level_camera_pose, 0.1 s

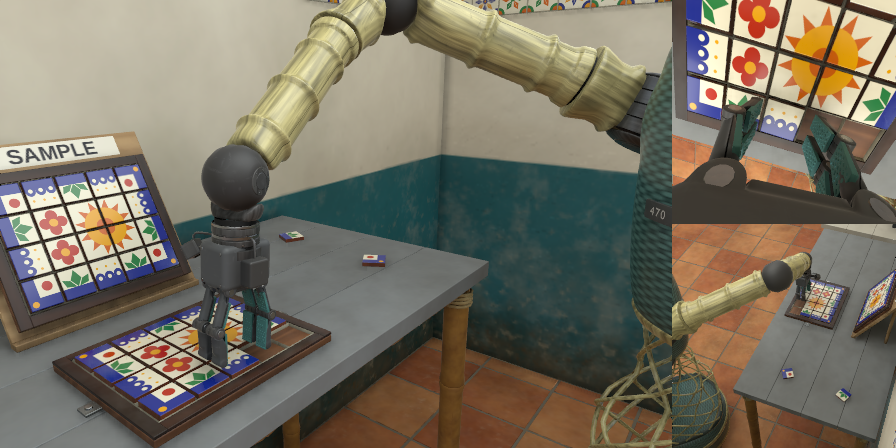R -145 361 651, -6 100 -7, 64 9 76, 64. Base. Camera 410, 0 28 96, 100 1 0
R464590413494600493564509576064 B500500500

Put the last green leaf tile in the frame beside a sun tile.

R464586421495600494572508569064
